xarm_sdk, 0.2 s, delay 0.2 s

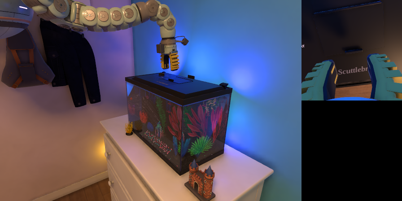R 629 297 366, 6 5 -100, 71 -71 1, 45. Camera 735 -507 482, -23 92 -32, 97 23 -2
arm.set_servo_cartesian([629.4, 296.9, 365.9, 179.6, -4.5, 45.0])
arm.set_gripper_position(441)

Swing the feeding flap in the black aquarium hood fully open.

arm.set_servo_cartesian([634.8, 298.2, 328.9, 179.8, -4.4, 44.6])
arm.set_gripper_position(427)
